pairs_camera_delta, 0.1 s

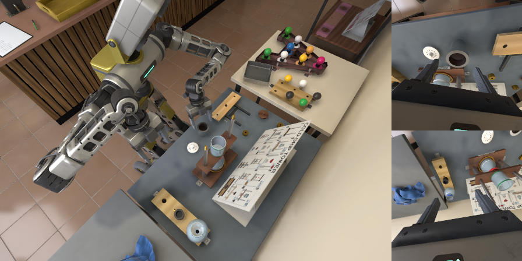R -128 63 709, 28 65 70, 65 -67 37, 84. L 33 -41 1058, 19 72 67, 87 -44 22, 83. Base. Camera 1729, -2 -49 -87

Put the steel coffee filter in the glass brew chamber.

R: position x=+0 y=+0 z=+0 rotation rx=+0.0 ry=+0.0 rz=+0.1 | L: position x=+1 y=+5 z=+7 rotation rx=-0.1 ry=-0.4 rz=+0.2 grip=-3
